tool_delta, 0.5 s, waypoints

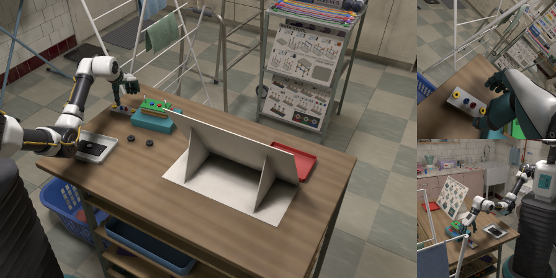R -337 909 1319, -2 100 1, 34 0 94, 70, tips 15 4 125, 21 89 126, 4 89 125, -12 90 122, -28 91 109. Base. Camera 993, 0 65 76, 100 1 0

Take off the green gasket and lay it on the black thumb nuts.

R415497434499505500501t500500500i500500500m500500500r500500500l500501500 B500500500
